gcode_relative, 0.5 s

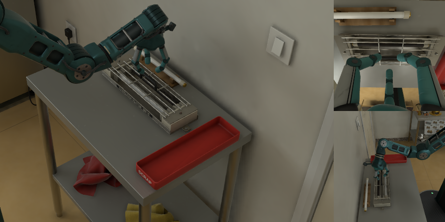R 580 -139 124, 0 0 -100, -72 -69 0, 43, tips 0 -30 153, 26 15 152, -26 15 152. Base. Camera -585 -931 1228, 63 38 -68, 55 -83 4

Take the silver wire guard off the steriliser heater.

G91 G1 X-1.1 Y-4.0 Z-26.1 A0.0 B-0.1 C-0.6 S43.6
